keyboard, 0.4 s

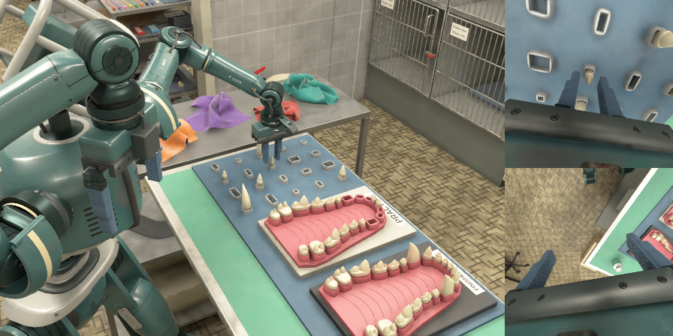R -168 433 565, 0 100 0, 35 0 94, 110. L 47 862 1313, 0 100 1, -90 0 -44, 29. Base. Camera 910, -1 57 82, 100 1 0

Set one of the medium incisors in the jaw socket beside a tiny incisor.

L> f7 x29
